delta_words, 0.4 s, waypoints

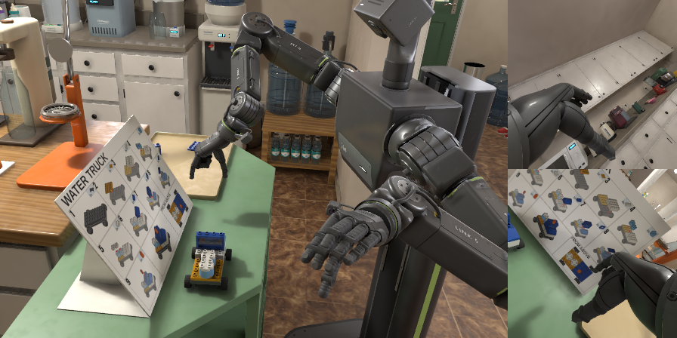R -97 564 1012, 0 100 -2, -99 0 -14, 51, tips 12 -4 105, 12 83 105, 5 36 62, -8 34 56, -18 33 50. L 91 352 399, -53 50 -69, 30 87 40, 81, tips 13 10 103, 18 -89 104, 3 -90 105, -11 -90 102, -24 -88 86. Base. Camera 690, 2 47 88, 100 -4 0

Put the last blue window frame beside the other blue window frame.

R left 79 down 13 away 152 ccw 8t500501500m500500500r500500500l500500500 L away 1 tipaway 0t500500500i500500500m500500500r500500500 B500500500
